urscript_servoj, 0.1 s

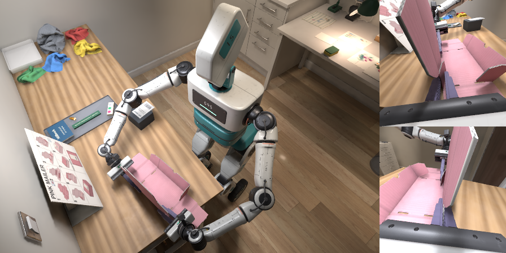R joints 73 30 -92 52 -29 64 -93, 577 -53 29, -4 88 -47, 100 2 -4, 3. L joints 60 36 -66 60 -53 68 -85, 569 100 28, 1 -87 -50, -100 -2 0, 13. Torso joints 299. Base. Camera 701 454 1157, -41 -43 -81, -70 72 -3
servoj([1.2730, 0.5153, -1.5977, 0.9088, -0.5144, 1.1161, -1.6293]) # right
rq_move(250) # right
servoj([1.0536, 0.6322, -1.1483, 1.0517, -0.9230, 1.1892, -1.4879]) # left
rq_move(229) # left
set_torso([0.299])
set_base([0.000, 0.000, 0.0000])

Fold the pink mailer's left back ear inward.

servoj([1.2701, 0.5166, -1.5957, 0.9124, -0.5137, 1.1116, -1.6342]) # right
rq_move(255) # right
servoj([1.0524, 0.6353, -1.1479, 1.0556, -0.9229, 1.1888, -1.4873]) # left
rq_move(155) # left
set_base([0.000, 0.000, -0.0004])
